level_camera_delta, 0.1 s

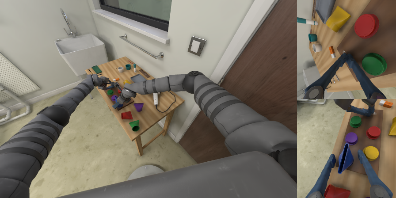R -231 603 484, -51 81 29, 50 0 87, 78. L -332 613 689, 16 75 64, -25 66 -71, 0. Camera 643, 0 76 65, 100 0 0

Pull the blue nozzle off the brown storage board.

R500502501500500500460 L500511499499500501500
